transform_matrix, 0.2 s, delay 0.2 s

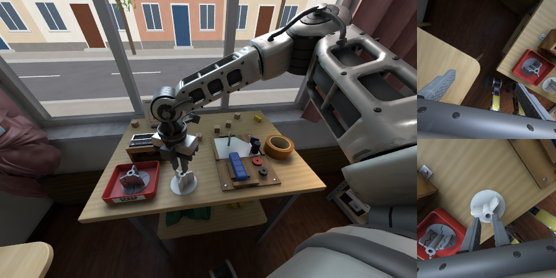R 402 -72 85, 1 0 -100, -72 -69 0, 22. L 480 302 272, 0 0 -100, 0 -100 0, 110. Base. Head -25 40. Camera 117 -36 426, 70 -32 -64, -42 -91 0
right matrix: 0.694 -0.720 0.005 0.402 -0.720 -0.694 -0.001 -0.072 0.004 -0.003 -1.000 0.085; gripper: 0.022
left matrix: 1.000 0.000 0.000 0.480 0.000 -1.000 0.000 0.302 0.000 0.000 -1.000 0.272; gripper: 0.110
base: 0.000 0.000 0.000
head: -0.436 0.697

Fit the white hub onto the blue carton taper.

right matrix: 0.622 -0.783 0.002 0.383 -0.783 -0.622 -0.003 -0.054 0.004 0.000 -1.000 0.084
